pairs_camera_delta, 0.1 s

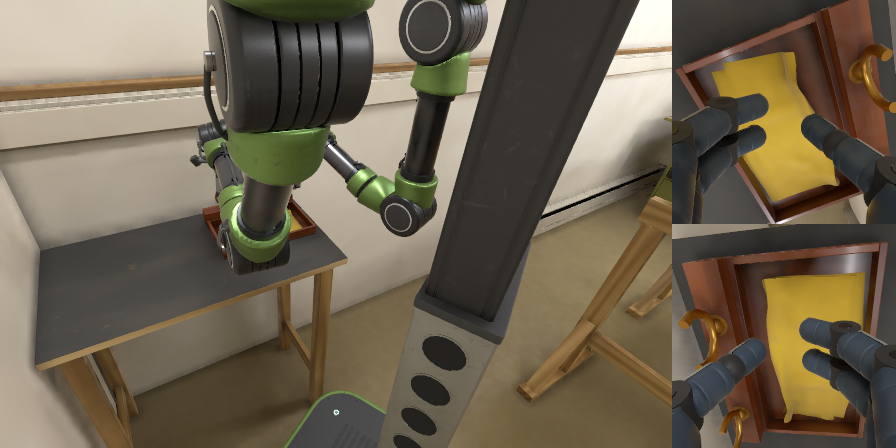R -146 -129 1145, -14 74 66, 50 62 -60, 22, tips 0 -20 145, 12 19 147, -12 19 147. L -311 -82 1058, -14 74 65, -9 -67 74, 22, tips 0 20 146, 12 -19 147, -12 -19 147. Base. Camera 1526, 7 -82 -57

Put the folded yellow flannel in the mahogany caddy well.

done
